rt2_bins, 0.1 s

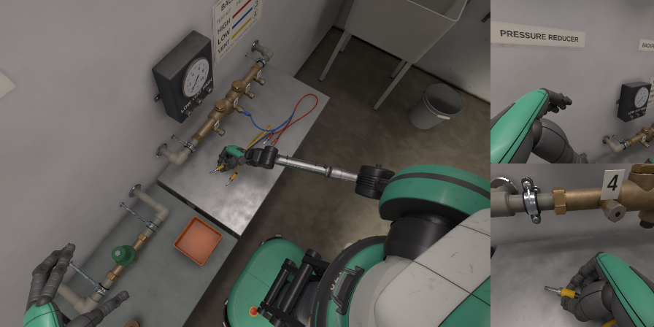R 521 -215 14, 26 53 -81, 89 -45 -1, 1, tips 16 34 125, 16 57 125, 7 43 72, -10 41 64, -21 39 58. L 458 224 488, 21 -73 -65, -91 9 -40, 96, tips 15 12 123, 21 -106 124, 4 -106 125, -13 -107 122, -28 -104 102. Base. Camera 273 119 990, 17 -37 -91, -83 -55 7

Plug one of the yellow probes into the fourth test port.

0 128 128 128 128 128 128 255 128 128 128 128 128 128 128 128 126 128 128 127 128 128 128 128 128 128 128 128 128 0 128 128 128 128 128 128 128 128 128 128 128 128 128 128 128 128 128 128
